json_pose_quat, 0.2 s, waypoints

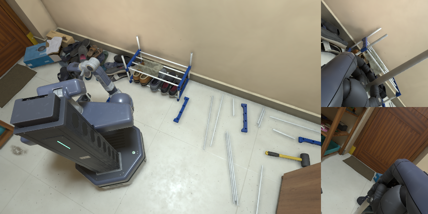R 428 120 595, 12 43 -89, 42 80 44, 0, tips 21 44 81, 17 47 124, 6 44 75, -10 40 66, -22 39 59. L 430 112 290, -23 -97 12, -97 23 0, 0, tips 18 -38 105, 18 -58 107, 6 -45 63, -10 -43 56, -22 -42 51. Base. Camera -473 -378 1586, 48 -4 -88, -18 -98 -5
{"right": {"position": [0.428, 0.120, 0.595], "rotation": [0.008, 0.223, 0.947, 0.229], "gripper": 0.000, "thumb": [0.021, 0.044, 0.081], "index": [0.017, 0.047, 0.124], "middle": [0.006, 0.044, 0.075], "ring": [-0.010, 0.040, 0.066], "little": [-0.022, 0.039, 0.059]}, "left": {"position": [0.430, 0.112, 0.290], "rotation": [0.588, 0.413, -0.518, 0.464], "gripper": 0.000, "thumb": [0.018, -0.038, 0.105], "index": [0.018, -0.058, 0.107], "middle": [0.006, -0.045, 0.063], "ring": [-0.010, -0.043, 0.056], "little": [-0.022, -0.042, 0.051]}, "base": [0.000, 0.000, 0.000]}

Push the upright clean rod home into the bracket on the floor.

{"right": {"position": [0.430, 0.120, 0.592], "index": [0.017, 0.047, 0.125], "middle": [0.006, 0.043, 0.075], "ring": [-0.010, 0.040, 0.067], "little": [-0.022, 0.038, 0.060]}, "left": {"thumb": [0.021, -0.055, 0.094], "index": [0.022, -0.041, 0.096], "middle": [0.006, -0.046, 0.063], "little": [-0.021, -0.042, 0.051]}}
